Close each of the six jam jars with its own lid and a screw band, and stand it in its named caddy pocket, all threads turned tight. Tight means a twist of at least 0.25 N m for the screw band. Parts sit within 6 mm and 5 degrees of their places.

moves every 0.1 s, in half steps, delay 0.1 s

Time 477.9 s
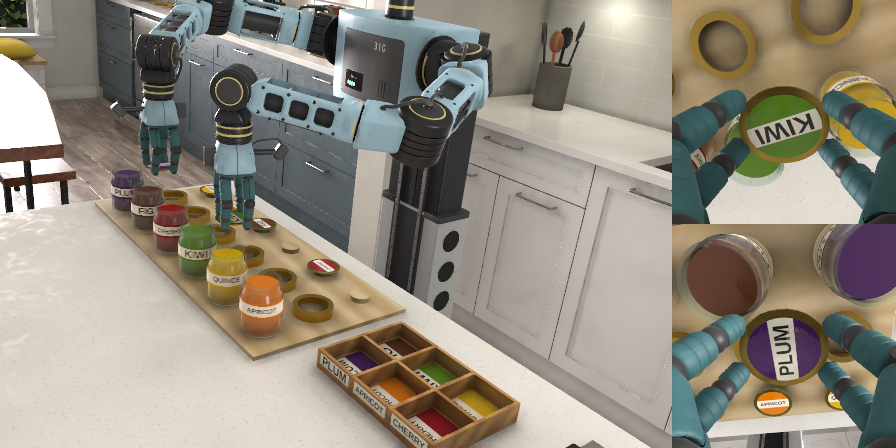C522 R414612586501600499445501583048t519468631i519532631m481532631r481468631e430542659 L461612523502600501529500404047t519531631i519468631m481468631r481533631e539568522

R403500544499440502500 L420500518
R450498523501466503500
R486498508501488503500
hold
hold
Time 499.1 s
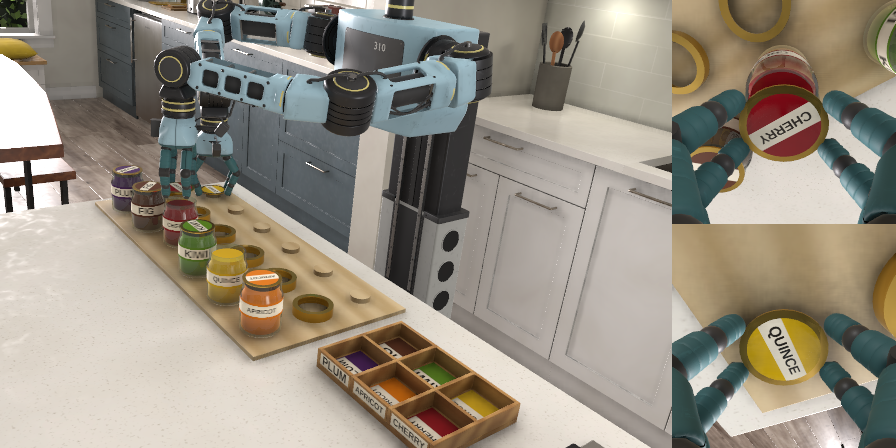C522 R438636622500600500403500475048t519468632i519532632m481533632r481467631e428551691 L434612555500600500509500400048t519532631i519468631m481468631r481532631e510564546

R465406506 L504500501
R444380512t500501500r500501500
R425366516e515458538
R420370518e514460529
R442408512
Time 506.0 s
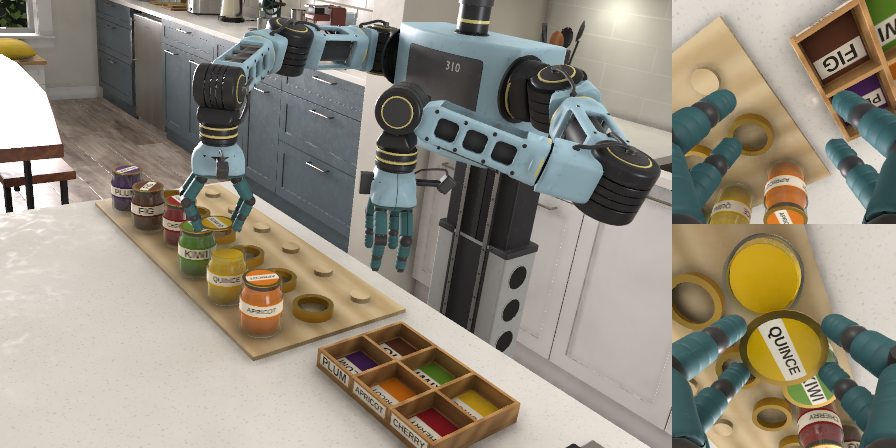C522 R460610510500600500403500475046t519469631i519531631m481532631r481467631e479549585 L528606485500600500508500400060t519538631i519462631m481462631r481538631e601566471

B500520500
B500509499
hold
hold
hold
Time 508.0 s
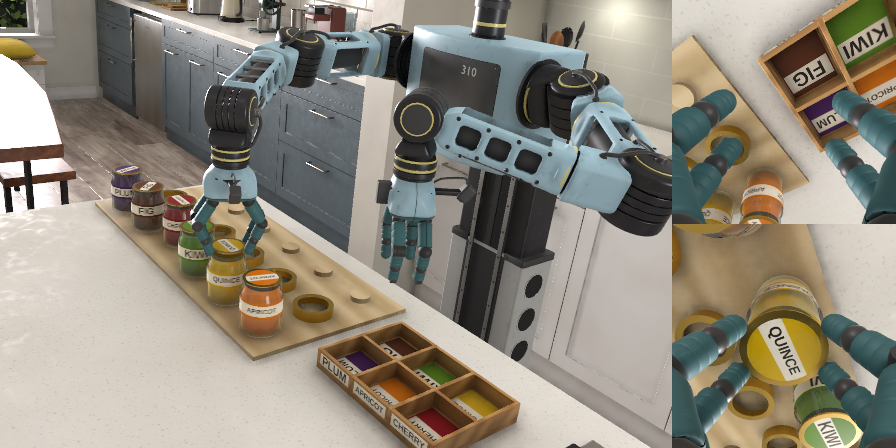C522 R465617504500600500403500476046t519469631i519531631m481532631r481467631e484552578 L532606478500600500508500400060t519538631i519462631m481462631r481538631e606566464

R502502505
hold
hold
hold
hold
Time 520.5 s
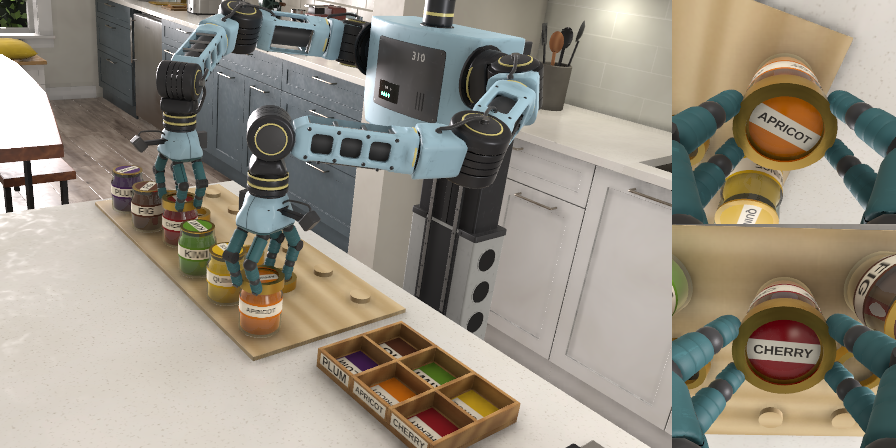C522 R434618555500600500446500584052t518466631i519534631m481535631r481466631e450546628 L481618482500600500434500425051t519534630i519467631m481466631r481535631e557566498

R502502501500642500500 L501502503500646500500
R502502501500642500500 L501502503500644500500
R502502501500642500500 L501504503500644500500
R502502501500644500500e506490491 L502504501500644500500
R502502501500644500500 L502502501500644500500
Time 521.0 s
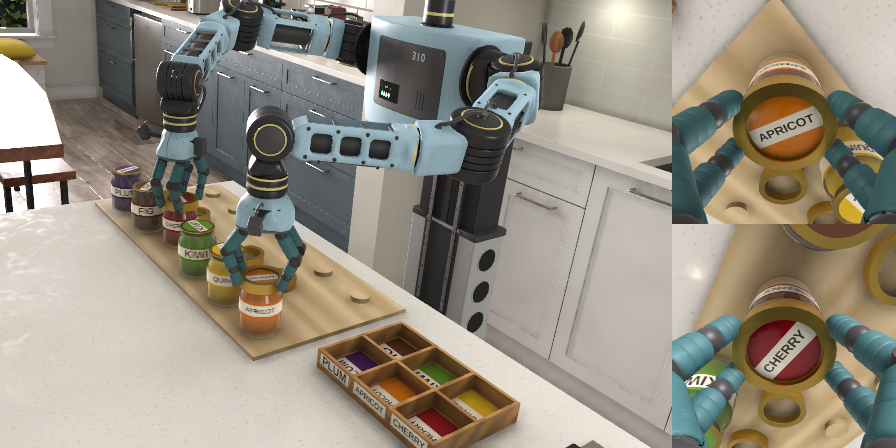C522 R434618555500600500545500589052t518466631i519534631m481535631r481466631e450545628 L481618482500600500402500520051t519534630i519467631m481466631r481535631e556565498

R502502501500644500500 L502502501500644500500
R502502501500644500500 L502504501500644500500
R502502501500644500500 L502504501500644500500
R502502501500644500500 L501504503500644500500
R502502501500642500500e508486486 L501504503500646500500
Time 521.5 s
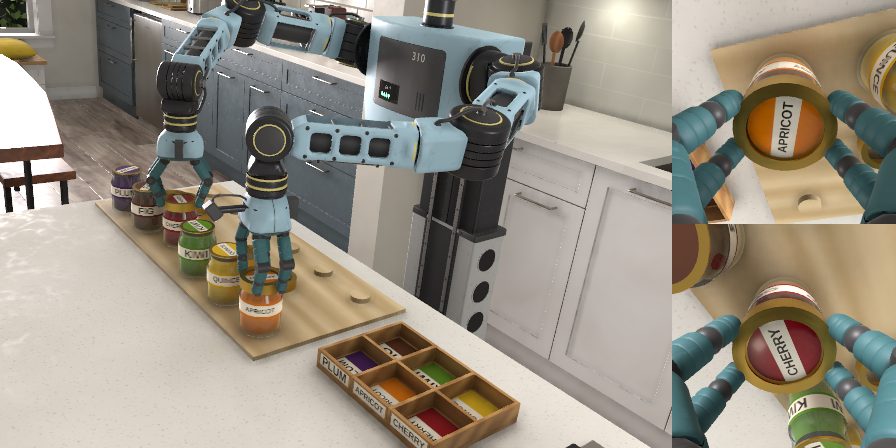C522 R434618555500600500600500505052t518466631i519534631m481535631r481466631e451542627 L481618482500600500468500595051t519534630i519467631m481466631r481535631e556564498

R502502501500642500500 L501504503500646500500
R502502501500644500500 L502504501500644500500
R502502501500636500500 L502504501500636500500
R500502500500598500500 L502502501500598500500
hold
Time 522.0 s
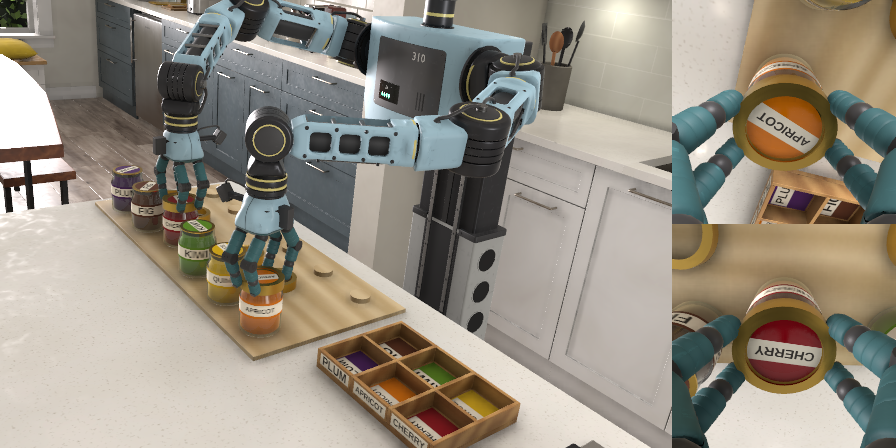C522 R434618555500600500555500416052t518466631i519534631m481535631r481466631e452538626 L481619482500600500565500576051t519534630i519467631m481466631r481535631e556563498

hold
L502502501
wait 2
Rt500504500i500493499m500492499r500507499 L502504501t500496500i500507499m500506499r500493499
R501504503t500501500i500501500m500501500r500501500 Lt500501500i500501500m500501500r500501500
R501502503t500498500i500502500m500502500r500498500 Lt500502500i500498500m500498500r500502500
R501498503t500496500i500504500m500504500r500496500 L502500501t500504500i500496500m500496500r500504500
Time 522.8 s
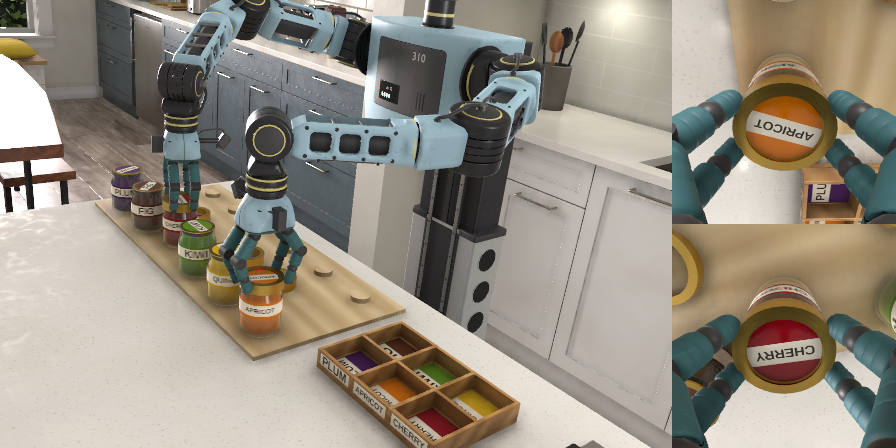C522 R434619555500600500535500406054t519465631i519535631m481536631r481465631e452538625 L481619482500600500581500559053t519535631i519466631m481465631r481536631e556563498

R502490501500492500500t500492500i500508500m500507500r500492500 L502490501500488500500t500508500i500491500m500492500r500507500
R501480503500480500500t500493500i500508500 L503476503500470500500t500508500i500491500r500507500
R502470507500450500500t500496500i500505500m500504500 L504462512500434500500t500504500i500494500r500503500
R502462516500420500500i500501500m500501500r500498500 L503458525500400500500i500498500m500498500
R502464529500396500500 L504462538500374500500
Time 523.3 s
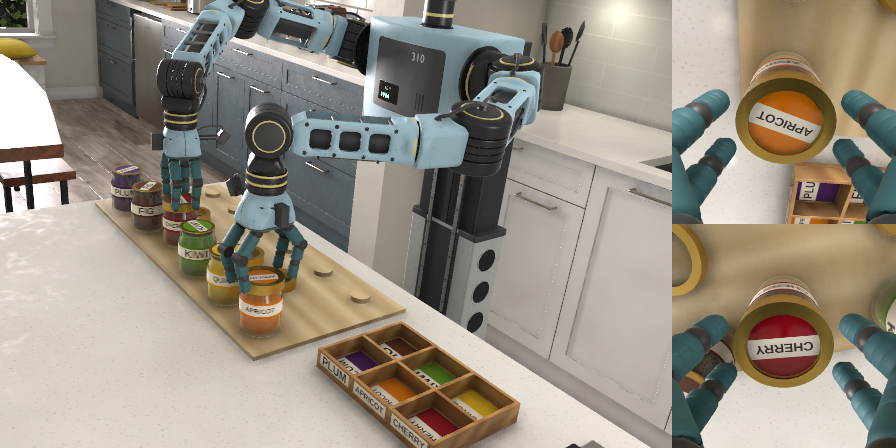C522 R434616555500600500545500411070t519457631i519543631m481543631r481457631e452537626 L481616482500600500571500571071t519544631i519457631m481457631r481543631e557562497

R502470539500384500500 L505474547500364500500
R501480548500380500500 L507484554501360498500
R501488552500378500500 L507492559501358498500
R502494555500378500500 L506496560501358498500
R502498555500378500500e487502549 L506498560500358500500
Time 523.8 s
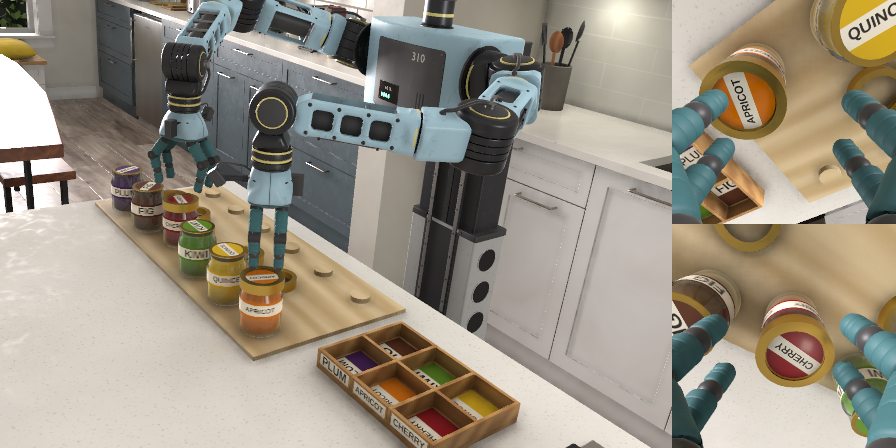C522 R434611562500600499596500471070t519457631i519543631m481543631r481457631e449535636 L482611491500600500482500598071t519544631i519457631m481457631r481543631e558561497

R501498556502378501500 L506500560500358500500
R501500556502378501500 L509500559500360500500
R502500555502378501500 L509500559500360500500
R502502555500378500500 L507498559500358500500
R503508553500378500500 L506500560501358498500
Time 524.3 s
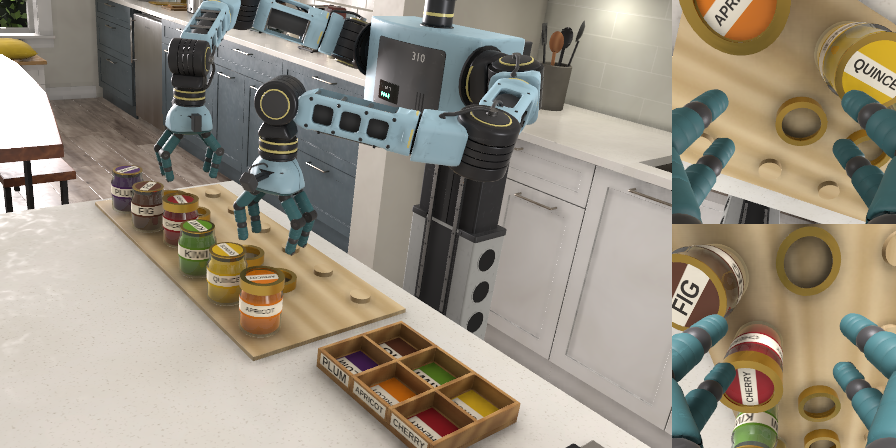C522 R434611574500600500582500557070t519457631i519543631m481543631r481457631e447536648 L483611504500600500407500536071t519544631i519457631m481457631r481543631e559564497

R502516550500378500500 L507504559501358498500
R503526542502378501500e496516531 L506512556500360500500
R502534533502378501500e497516518 L506522550500358500500
R502544522502378501500e496522509 L506534539500358500500
R503548514500378500500e496524500 L506546528502360501500
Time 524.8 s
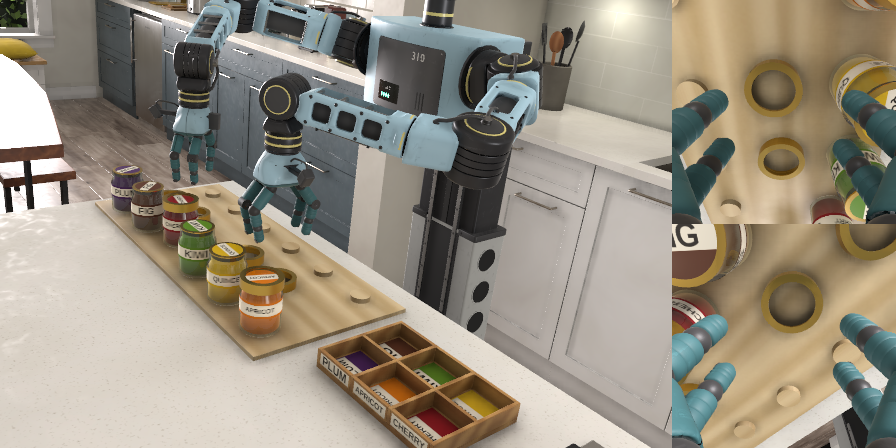C522 R435614583500600500507500600070t519457631i519543631m481543631r481457631e446539657 L484612516500600499421500438071t519544631i519457631m481457631r481543631e558567498

R502552505500378500500 L505552515502364501500
R504552501500378500500 L503556508500372500500
R502550501500380500500 L503560503500394500500
R502548501500386500500 L504562501500418500500
R501542503498412499500 L504556501500448500500
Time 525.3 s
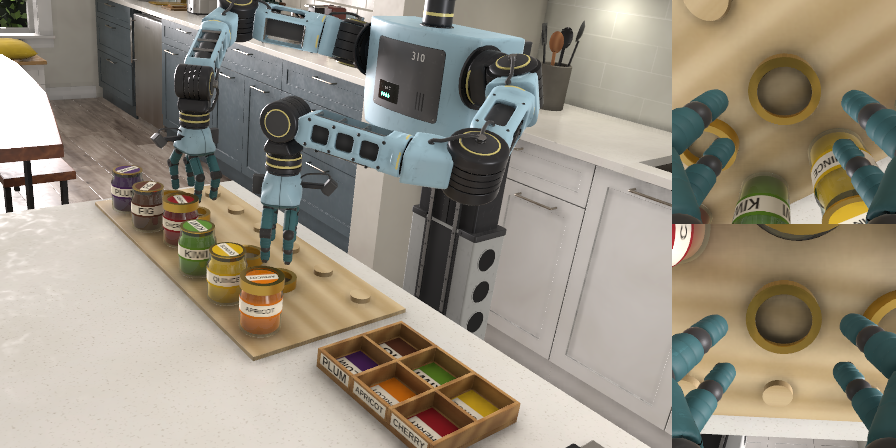C522 R435625585500600500427500568070t519457631i519543631m481543631r481457631e445545656 L484623519500600500506500400071t519544631i519457631m481457631r481543631e558574500

R503534503498442499500 L502546501500468500500
R504520501497472501500 L502528501
R502510501
R502502501
R502500501500500500500
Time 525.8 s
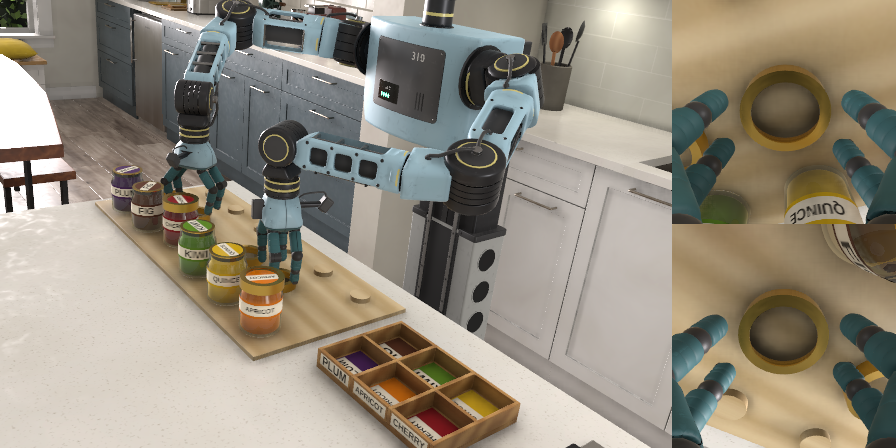C522 R435632585500600500405500532070t519457631i519543631m481543631r481457631e444548656 L484632519501600500531500405071t519544631i519457631m481457631r481543631e559578501

hold
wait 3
L504498500
R504498500
hold
hold
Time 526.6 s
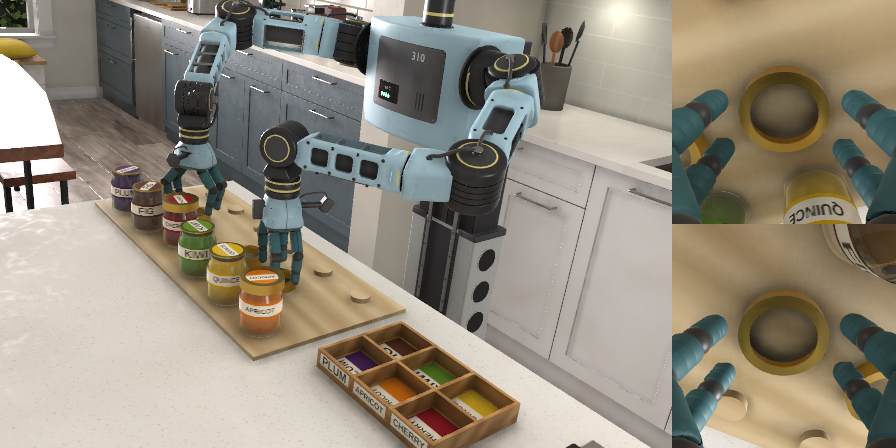C522 R435632585500600500405500532070t519457631i519543631m481543631r481457631e444549656 L485632519500600500530500405071t519544631i519457631m481457631r481543631e559578501

hold
hold
R501518503t500505500i500490500m500490500r500510500 L502518501t499494500i500505500m500510500r500494500
R501534503 L502534501
R501534503t500505500i500495500m500495500r500505500 L502534501t500494500i500505500m500505500
R502520501t500505500i500496500m500496500r500504500 Lt500495500i500505500m500504500r500495500
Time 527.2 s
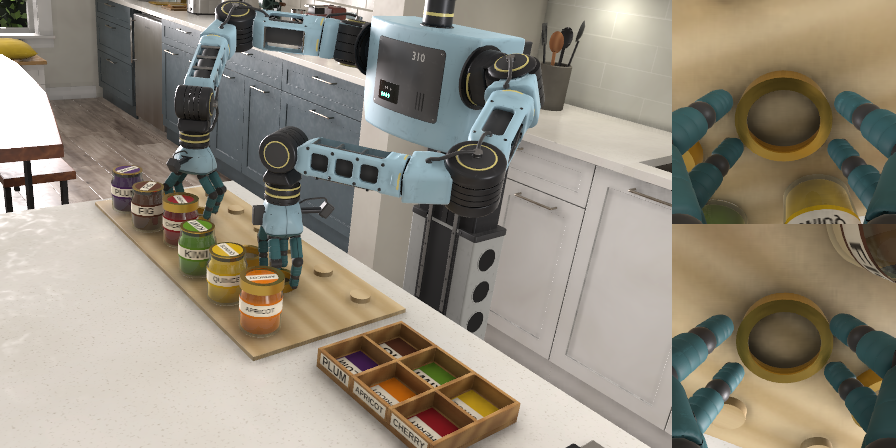C522 R435636585501600500405501532058t519461631i519536631m481536631r481464631e444550655 L485636519501600500530500405062t518539631i519461631m481464631r481539631e559579501

Rt500505500i500499500m500499500r500500499 Lt500495500i500505500r500495500
R502498501t500503499i500495499m500495499r500506499 L504498501500498500500t500499500i500501500m500502500r500499500
R502478501t500506499i500488498m500488498r500513498e501486498 L504482501500494500500t500495500i500507500m500509499r500493500
R502454501500496500500t500510498i500481496m500481496r500519497 L502460501500486500500t500491499i500514498m500516497r500486498
R502418501500490500500t500510499i500482497m500482497r500518497 L502428501499470502500t500489498i500517497m500518496r500483497
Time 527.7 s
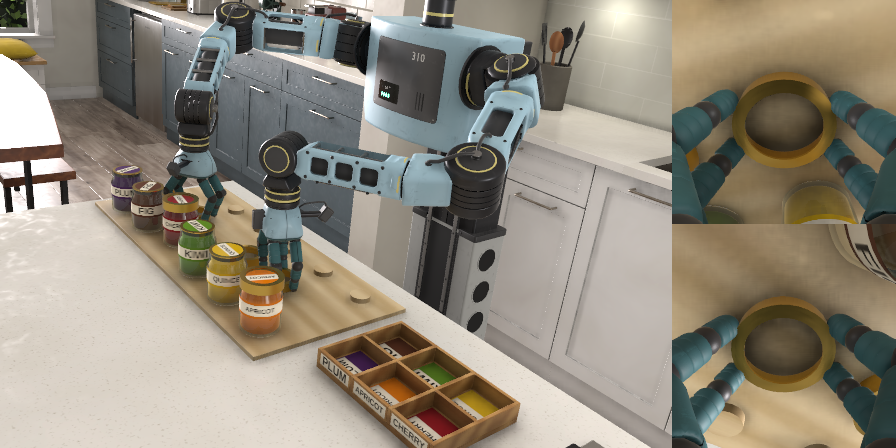C522 R435636585500600500405500532054t519465630i519534631m481534631r481465631e444550655 L485636519501600500532500405055t519536631i519464631m481466631r481535631e559580502

R500394500500476500500m500483497 L500402500499452502500
R492382493500444500500 L493384495500438500500m500517497
R477388482502410501500 L481382484501430498500t500490499
R449418461502386501500 L449412461501426498500
R422454441502376501500e501500425 L421448439500424500500
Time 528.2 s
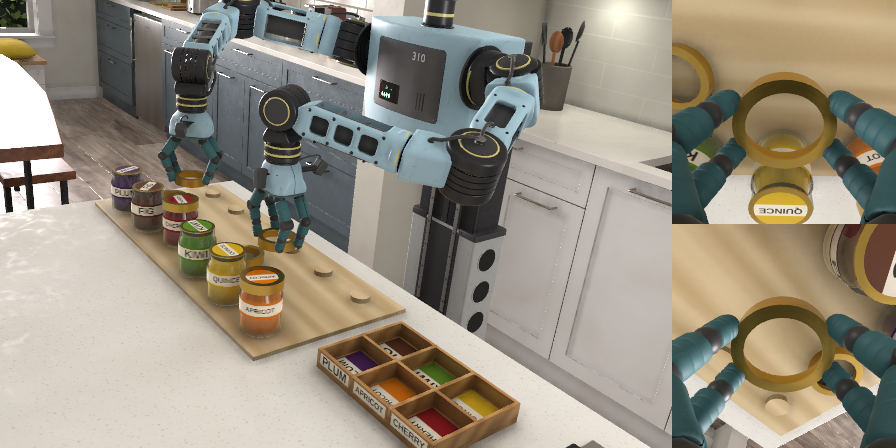C522 R432614583500600500400500497052t519465631i519534631m481534631r481465631e445543657 L483615517500600500565500424053t519535630i519465631m481467631r481535631e557574500

R407486429500374500500e504512403 L404482428500426500500
R408498427500382500500 L406496429499432502500
R436502449499416502500 L436500449497452501500
L469500475
L494498493
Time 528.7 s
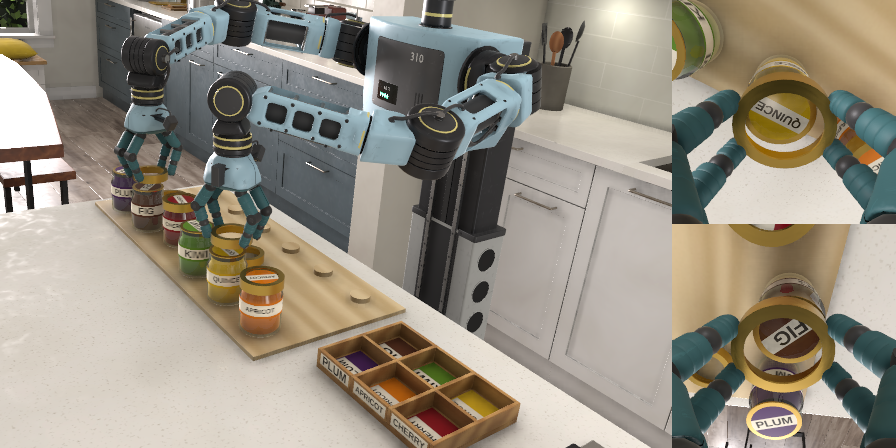C522 R415611570501600501432501426052t519465631i519534631m481534631r481465631e446544640 L465611504501600501593499462053t519535631i519465631m481467631r481535631e542567508

R504496501499496502500
hold
hold
hold
hold
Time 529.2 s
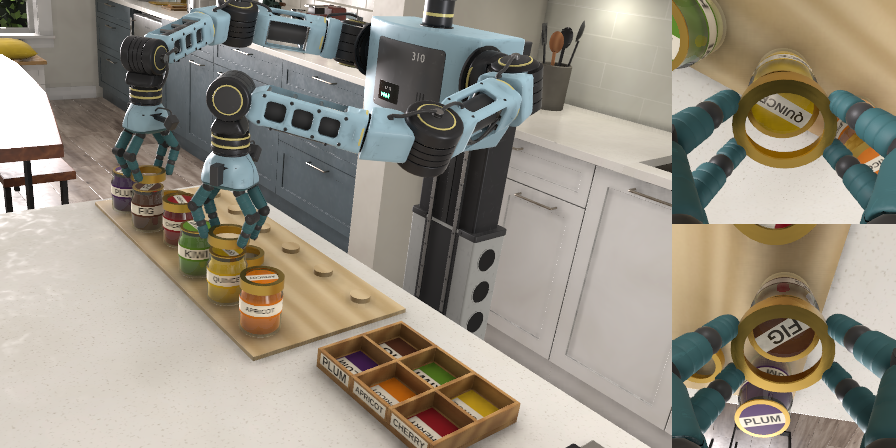C522 R415611570501600500435501424052t519465631i519534631m481534631r481465631e446545639 L465611504500600500593500464053t519535631i519465631m481467631r481535631e541567509

R501516503499502502500 L502516501
R501532503 L502532501
R501540503 L502538501
R502534501500508500500 L500530500499508502500
R502520501500546500500 L502518501500546500500
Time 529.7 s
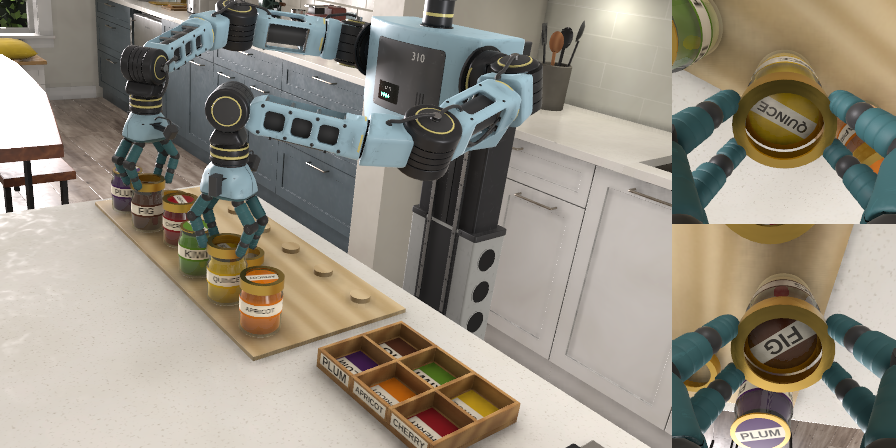C522 R414617570500600500434500425052t519465631i519534631m481534631r481465631e446547638 L464617504500600500593500463053t519535631i519465631m481467631r481535631e541569509

R503508503498590499500 L502508501500592500500
R503502503497624501500 L503502503500626500500
R503502503500640500500 L503500503500638500500
R504502501500644500500 L503500503502642501500
R504502501500644500500e503492493 L502500501502642501500
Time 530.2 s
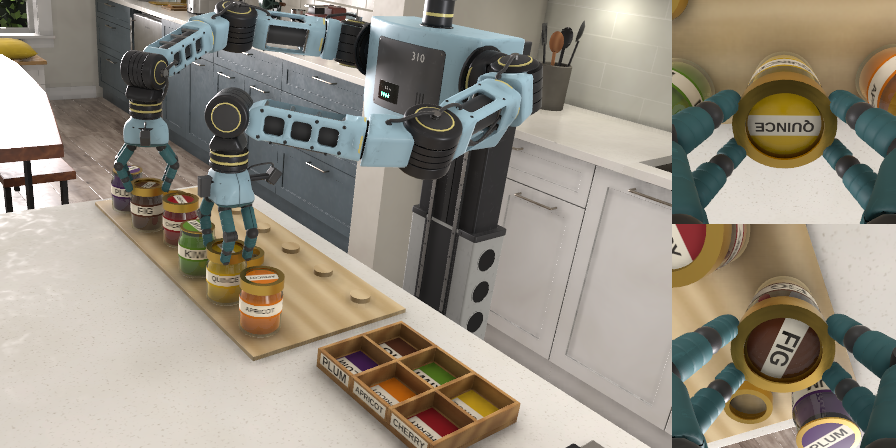C522 R414618570500600500401500486053t519465631i519534631m481534631r481465631e446548639 L464618504500600500546500411053t519535631i519465631m481467631r481534631e541568509

R504502501500644500500 L502500501500644500500
R504502501500644500500 L504500501500644500500
R504502501500644500500 L503502503500644500500
R504502501500644500500 L503500503500644500500
R504502500500644500500 L504500501500644500500
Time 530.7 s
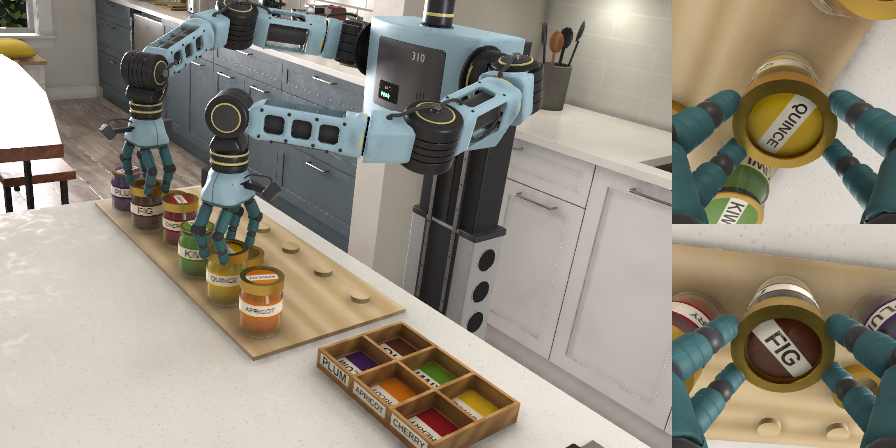C522 R415618570500600500438500579053t519465631i519534631m481534631r481465631e447546638 L464618504500600500446500416053t519535631i519465631m481467631r481534631e541566508

R504502500500644500500e504490489 L504500501502644501500
R504502500500644500500 L504502501502642501500t499490499i501515498m501515497r501485498
R504502500500644500500 L504502501500642500500
R504502500500644500500 L504500501500644500500
R503502499500642500500 L504500501500644500500
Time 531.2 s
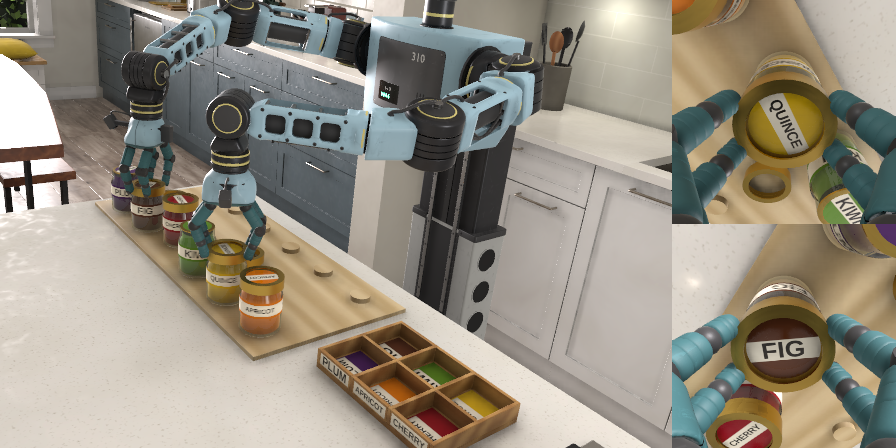C522 R415618570500600500547500588053t519465631i519534631m481534631r481465631e447543637 L465618504500600500401500515054t519535631i519465631m481467631r481534631e542564507

R503502499500642500500 L504502500500644500500i501515498m501516497r501485498
R503502499500644500500 L504502500500644500500
R503502499500644500500e506490485 L503502499500644500500
R502502501501644498500 L503502499500644500500i501515497m501516497r501484497
R502502501501644498500 L503502499500642500500
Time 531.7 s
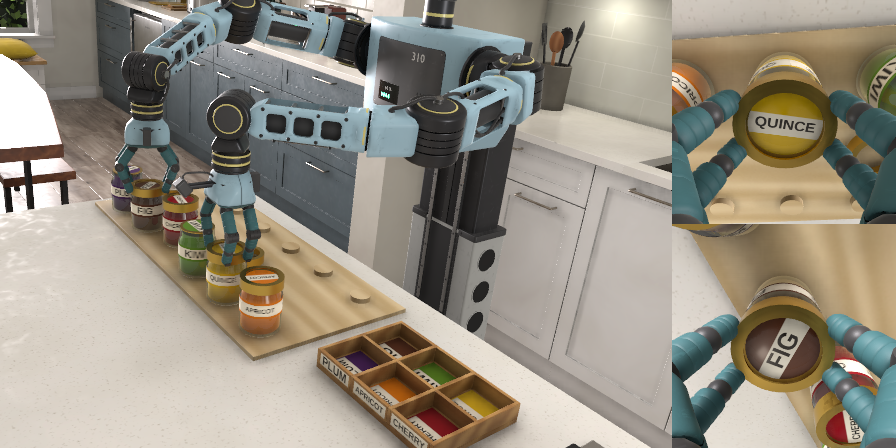C522 R415618570500600500599500514053t519465631i519534631m481534631r481465631e448542637 L465618504500600500455500589053t519535631i519465631m481467631r481535631e542563506

R502502501500644500500e500504489 L503502499500642500500
R502502501500644500500 L503502499500642500500
R502502501500644500500 L501502498500644500500
R500502500500644500500e500510494 L501502498500644500500
R500502500500636500500 L501502498498636499500
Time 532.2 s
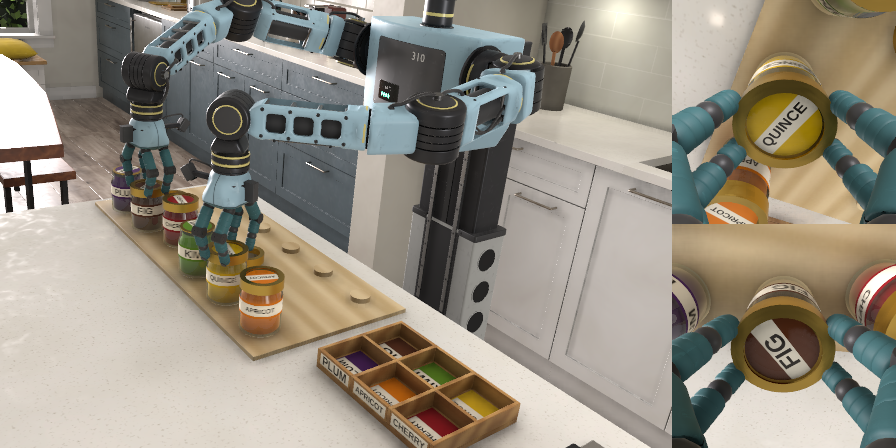C522 R415618570500600500562500421053t519465631i519534631m481534631r481465631e448540635 L465618504500600500554500584053t519535631i519466631m481467631r481534631e542562506

R502502501500598500500 L503502499498596499500i501515497m501516497r501485497
L503500499498552499500
R502502501 L503500499500518500500
R502502501498504499500 Li501515498m501516497r501485498
hold
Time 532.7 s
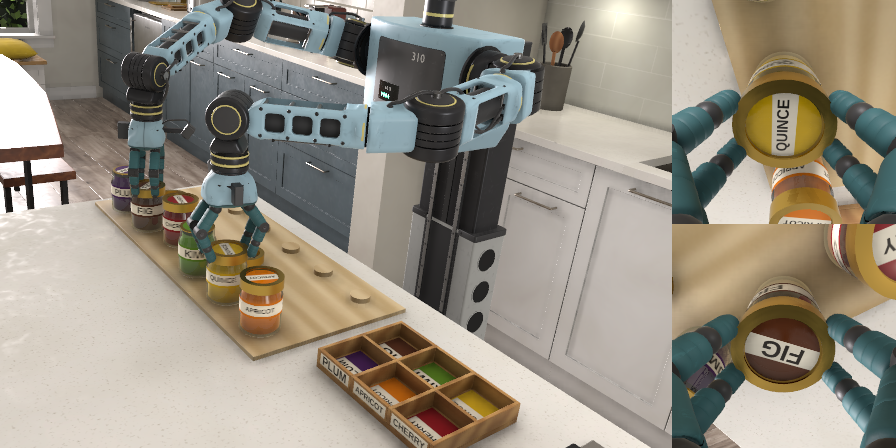C522 R415618570500600500513500401053t519465631i519534631m481534631r481465631e448541635 L464618504500600500590500544054t519535631i519465631m481467631r481534631e541561507

Li501515498m501516497r501485498
Li501515497m501516497r501485497
Rt500505500i500492499m500492499r500509499 L503502499t500495499i501508499m501508499r501492499
R502504501t500499500i500499500m500499500r500499500 Lt500499500i500499500m500499500r500500499
Rt500498500i500502500m500502500r500498500 Lt500502500i500498500m500498500r500502500
R502502501t500496500i500504500m500504500r500496500 L503500499t500504500i500496500m500496500r500504500
R502494501500494500500t500493500i500508500m500509500r500493500 L502494501500492500500t500508500i500493500m500491500r500508500
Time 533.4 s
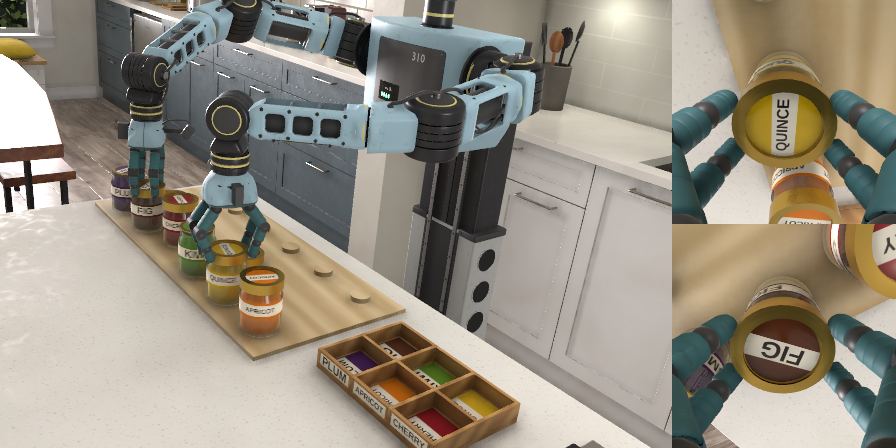C522 R415619570500600500513500401057t519463631i519536631m481535631r481463631e448541635 L465619504500600500589500545058t519537631i519463631m481465631r481536631e541561507

R502482501500486500500t500493500i500508500 L502482501500480500500t499508500r500507500
R503470508500464500500t500497500i500505500m500505500r500496500 L503468508500450500500t499504500i500496500r500504500
R505462515500432500500 L505460519500412500500m500498500
R506460528500402500500 L507462533500380500500t500499500
R505466541502382501500 L506470545500364500500
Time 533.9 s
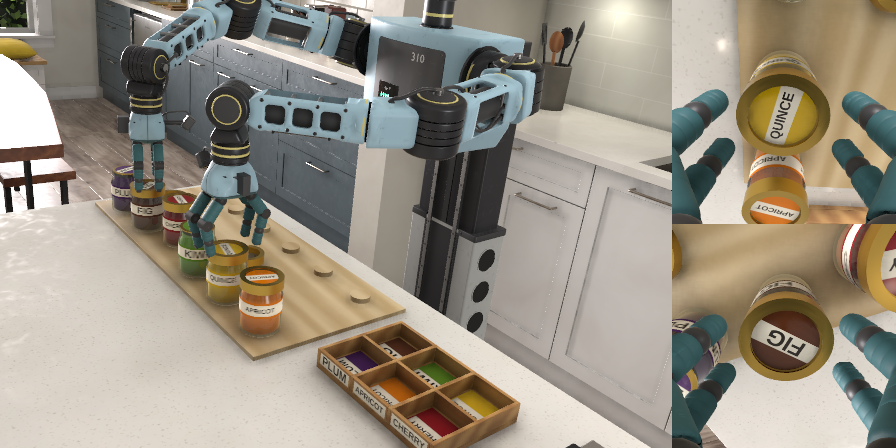C522 R415614571500600500537500407070t519457631i519543631m481543631r481457631e448540637 L465614505500600500570500572071t518544631i519457631m481457631r481543631e542560506

R507478552502376501500 L506480552500356500500
R507488559502372501500 L506490556500354500500
R506496560500372500500 L507496559500354500500e495518507
R508498561501372498500 L509498559500354500500e493518508
R508498561500372500500 L509500559500354500500
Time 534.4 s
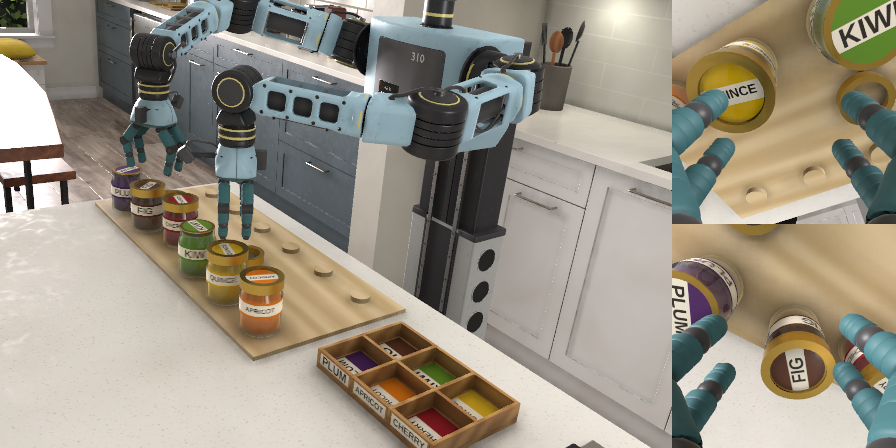C522 R416611582500600500596500473070t519457631i519543631m481543631r481457631e446538649 L465611516500600500473500596071t518544631i519457631m481457631r481543631e542560506

R508498561502372501500 L510500558500354500500
R508498561502372501500 L509500559500354500500
R509498559502372501500e504506551 L507498559500354500500
R507500559500372500500e506508552 L508500557500354500500
R507502559501372498500e508506550 L508502557503354499500
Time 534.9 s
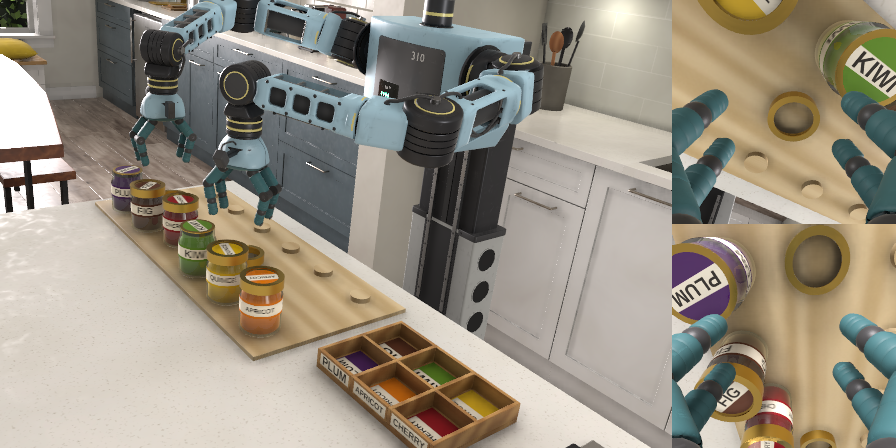C522 R417611594499600500579501561070t519457631i519543631m481543631r481457631e446540663 L467611528500600499403500523071t518544631i519457631m481457631r481543631e541563508

R508510557501372498500 L508508557502354501500
R507520552502372501500 L507516552500354500500
R507534543502372501500 L508528544500354500500
R505544530502372501500 L507540533501354498500
R506552517500372500500e499518504 L505548521502356501500
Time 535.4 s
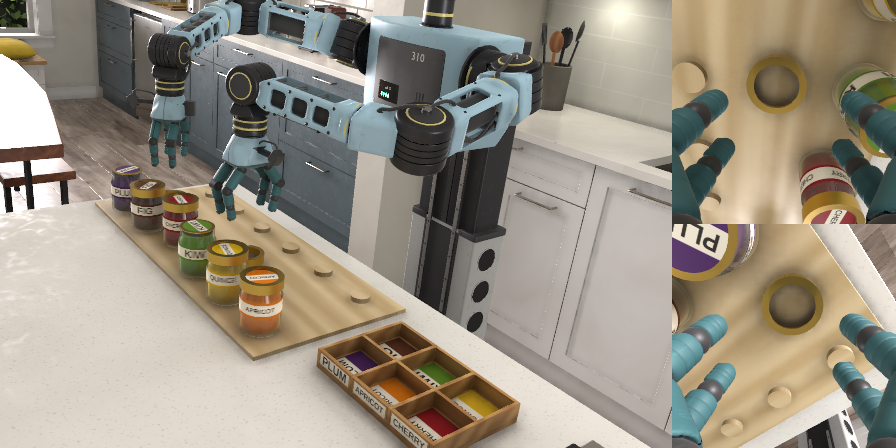C522 R418615605500600500498500600070t519457631i519543631m481543631r481457631e448543673 L468614539500600499433499426071t518544631i519457631m481457631r481543631e539568510

R504556506500372500500 L503554510502360501500
R504558501500372500500 L503558503500378500500
R504558501500374500500 L504562501500402500500
R504552501499392502500 L504560500500432500500
R504544501497422501500 L504552500500458500500
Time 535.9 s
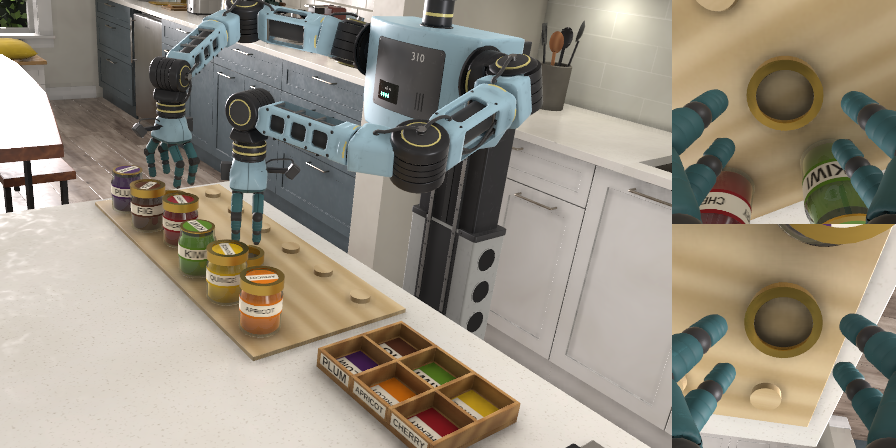C522 R418627607500600501418500558070t519457631i519543631m481543631r481457631e447547673 L468626541500600500516500401071t518544631i519457631m481457631r481543631e539576513

R502532501499456502500 L504536500499478502500
R503516499500480500500 L504520500500490500500
hold
hold
R504498501
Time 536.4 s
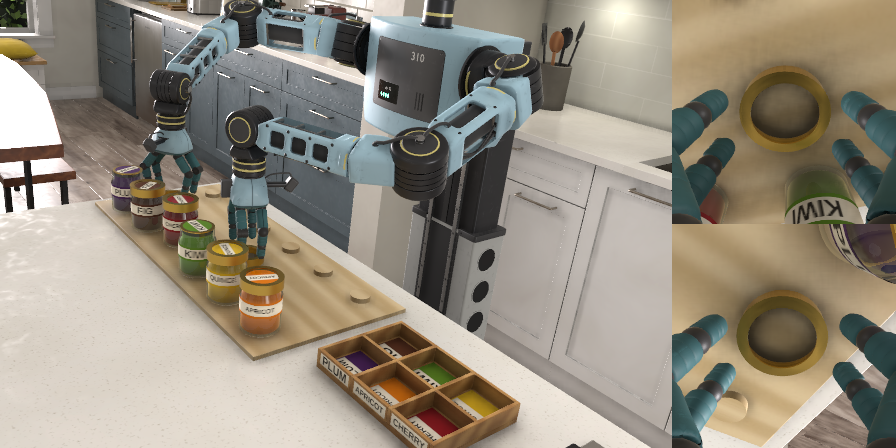C522 R418632607500600500406500533070t519457631i519543631m481543631r481457631e447550672 L468632541501600500530500405071t518544631i519457631m481457631r481543631e540579514

hold
R504502501t500506500i500495500m500495500r500506500 L502502501t500494500i500505500m500505500r500494500
R504518500 L504518500499500502500
R504532500t500506500i500495500m500495500 L504534500t500494500i500505500m500505500
R504530500t500505500i500495500m500495500r500505500 L505532498t500495500i500505500m500505500r500495500
R503518499t500504500i500495500m500495500r500505500 Lt500495500i500505500m500505500r500495500
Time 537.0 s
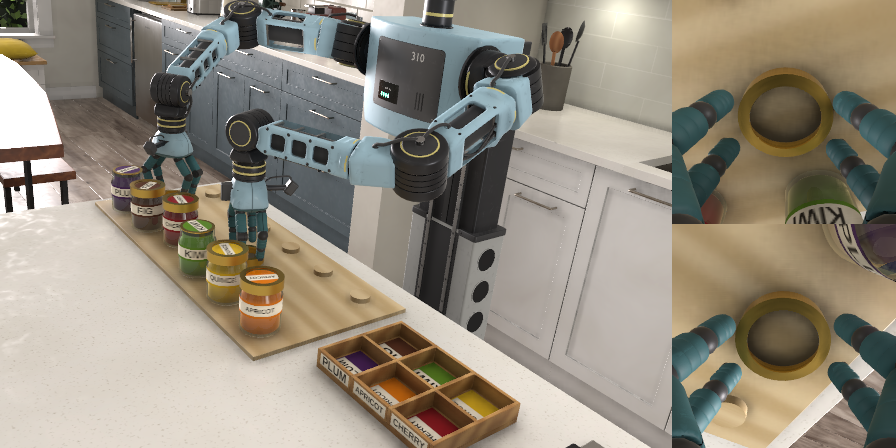C522 R418635607500600500406500534060t519463631i519539631m481539631r481462631e447551672 L468635541500600500530500405061t518538631i519461631m481461631r481538631e540580515

Rt500502500i500497500m500497500r500503500 Lt500499500i500502500m500502500r500498500
R504496500t500505499i500492499m500491499r500508499 L502496501500498500500t500496500i500508500m500507500r500493500
R503472499t500510499i500485498m500485498r500515498e501488503 L502474501500490500500t500491499i500515498m500514498r500486498
R503442499500494500500t500511498i500483497m500482497r500517497e503476508 L502442501500478500500t500489498i500518497m500517497r500483497e495484496
R502398501500478500500e508462518 L503398499500456500500e492474493
